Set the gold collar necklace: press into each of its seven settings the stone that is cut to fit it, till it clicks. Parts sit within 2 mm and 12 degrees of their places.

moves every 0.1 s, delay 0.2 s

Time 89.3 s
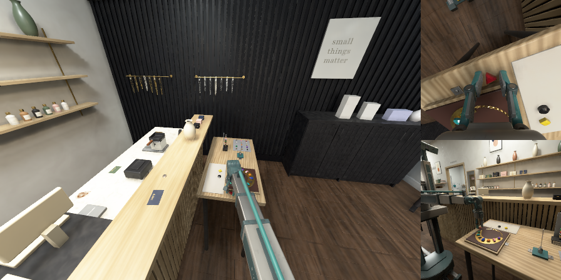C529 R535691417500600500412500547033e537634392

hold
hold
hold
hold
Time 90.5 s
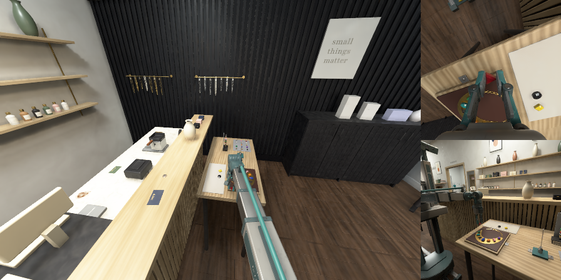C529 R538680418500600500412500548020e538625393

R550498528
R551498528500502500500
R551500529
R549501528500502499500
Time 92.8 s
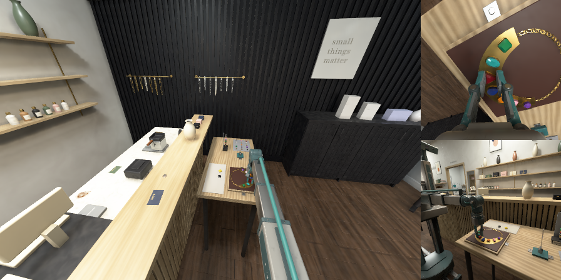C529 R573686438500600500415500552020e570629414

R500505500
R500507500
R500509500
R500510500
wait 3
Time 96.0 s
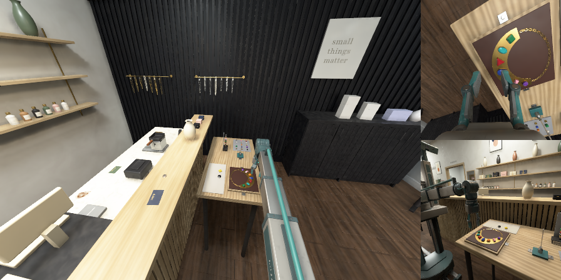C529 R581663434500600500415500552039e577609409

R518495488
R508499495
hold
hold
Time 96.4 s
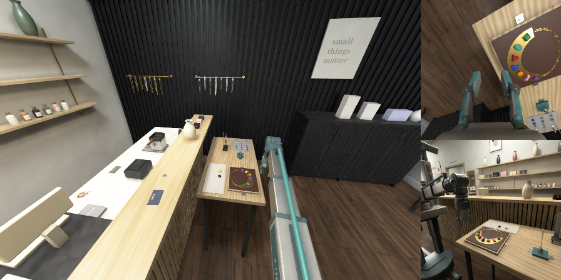C529 R592657427500600500415500552039e586604403

hold
hold
hold
hold
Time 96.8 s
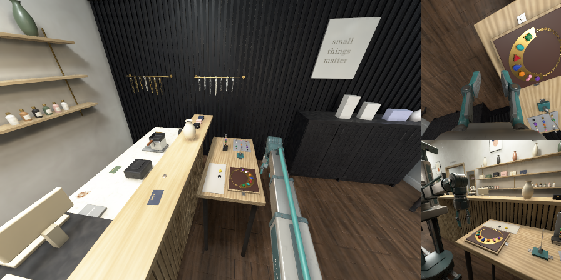C529 R592657426500600500415500552039e587604403

hold
hold
hold
hold
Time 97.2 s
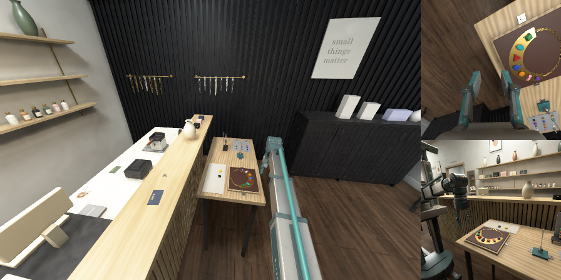C529 R592657427500600500415500552039e587604403

done
